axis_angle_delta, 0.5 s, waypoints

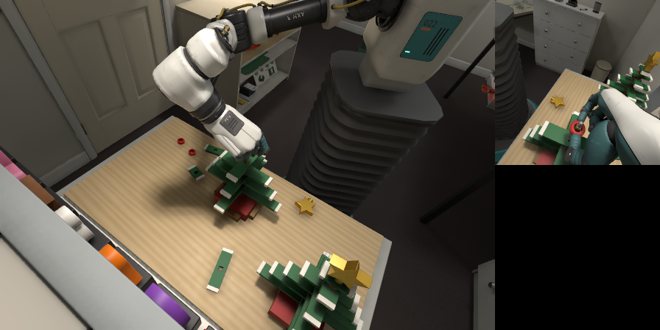R 360 -398 229, -33 17 -93, 44 90 1, 10, tips 17 29 107, 18 63 108, 7 45 63, -10 43 56, -22 42 51. Base. Camera 752 -394 637, -64 0 -77, -13 99 11

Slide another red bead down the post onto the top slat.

position: 0.0 0.0 -4.5; rotation: -0.46 -0.87 0.17 0.1; gripper: 0.0; thumb: 0.0 0.7 -0.3; index: 0.1 -1.0 -0.4; middle: 0.0 0.0 0.0; ring: 0.0 0.0 0.0; little: 0.1 0.0 0.0
base: 0.0 0.0 0.0
